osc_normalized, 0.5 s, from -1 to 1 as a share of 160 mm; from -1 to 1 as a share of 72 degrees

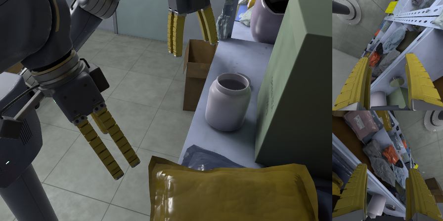R 578 -204 1539, 36 4 -93, -72 65 -25, 96. L 645 183 1554, 19 -2 -98, 73 67 13, 86. Camera 733 -470 1888, -18 74 -65, 96 26 3

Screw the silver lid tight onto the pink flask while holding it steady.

[-0.034, 0.170, 0.091, -0.198, -0.255, 0.475, -0.74, 0.204, -0.227, 0.134, 0.125, -0.142, -0.508, -0.56]
